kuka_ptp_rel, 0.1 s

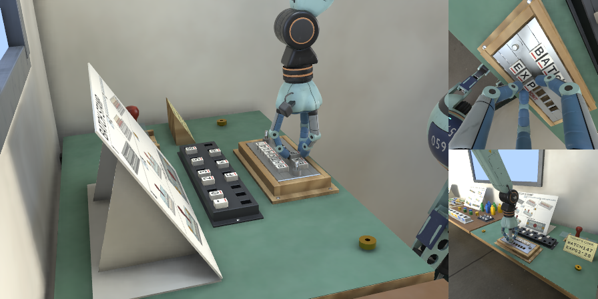R joints 4 29 114 5 32 64, 425 -24 879, -2 4 -100, 31 -95 -4, 20, tips 0 -10 147, 27 16 148, -9 7 147. Torso joints 283. Base. Camera 880 904 1307, -27 -88 -38, -95 32 -5

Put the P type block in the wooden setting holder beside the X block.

PTP_REL {A1 0.00, A2 0.21, A3 0.08, A4 0.04, A5 -0.30, A6 -0.05}
GRIP(16.7)
